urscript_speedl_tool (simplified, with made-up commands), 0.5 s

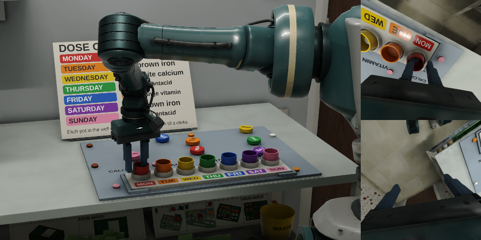R 583 402 1470, 0 100 0, -100 0 8, 110. L -104 588 1366, 0 100 1, -89 1 -46, 30. Base. Camera 641, 0 32 95, 100 -1 0

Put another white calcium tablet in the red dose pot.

right: speedl(in_tool([0.000, 0.000, 0.000, 0.00, 0.00, 0.00]), a=5)
right: rq_move(0)
left: speedl(in_tool([0.001, 0.004, -0.035, 0.00, 0.00, 0.00]), a=5)
left: rq_move(186)
set_base([0.000, 0.000, 0.000])
